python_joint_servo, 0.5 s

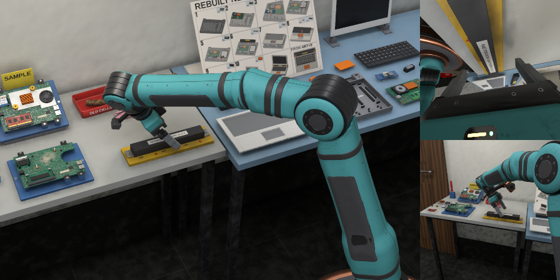R joints -6 18 92 -26 93 133, 749 -21 59, -31 -47 -83, 84 -54 0, 107. Camera -94 1209 1351, 37 -65 -66, -85 -52 4
arm.servo_j([-0.112, 0.314, 1.604, -0.454, 1.622, 2.326])
arm.gripper.move(0.107)

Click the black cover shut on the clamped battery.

arm.servo_j([-0.147, 0.241, 1.555, -0.448, 1.747, 2.302])
arm.gripper.move(0.110)
